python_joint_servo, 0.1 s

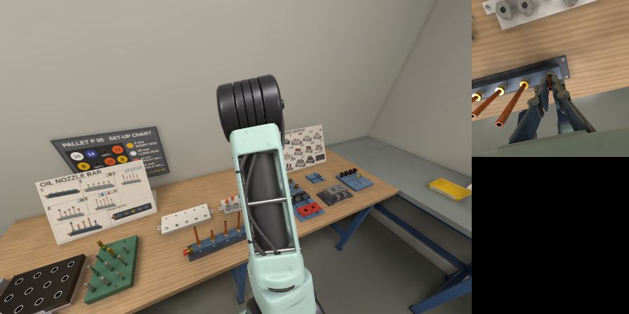R joints -1 28 -24 126 22 30 -40, 393 -130 97, 0 0 -100, 0 -100 0, 9. Torso joints 404. Base. Camera 2 102 739, 77 -31 -55, -37 -93 0
arm.servo_j([-0.018, 0.486, -0.418, 2.193, 0.391, 0.529, -0.700])
arm.gripper.move(0.009)
torso.move(0.404)
base.move(0.000, 0.000, 0.000)

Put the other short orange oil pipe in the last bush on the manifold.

arm.servo_j([-0.017, 0.488, -0.416, 2.193, 0.392, 0.527, -0.701])
arm.gripper.move(0.044)
